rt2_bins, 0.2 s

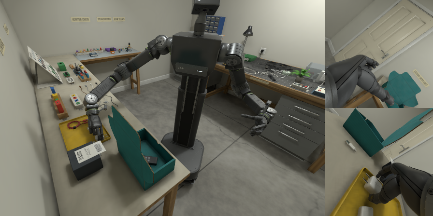R 583 -364 29, 28 10 -96, 54 81 24, 46, tips 13 10 105, 20 69 106, 5 69 105, -8 34 56, -18 33 50. L 345 344 193, 42 -90 11, -91 -42 4, 81, tips 13 10 103, 18 -89 104, 3 -89 105, -11 -90 102, -24 -88 86. Base. Camera 1003 146 627, -78 -28 -57, -37 93 4

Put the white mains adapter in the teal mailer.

0 128 128 127 128 128 128 109 128 128 128 128 128 128 128 128 128 128 128 128 128 128 128 128 128 128 128 128 128 0 128 128 128 128 128 128 128 128 128 128 128 128 128 128 128 128 128 128
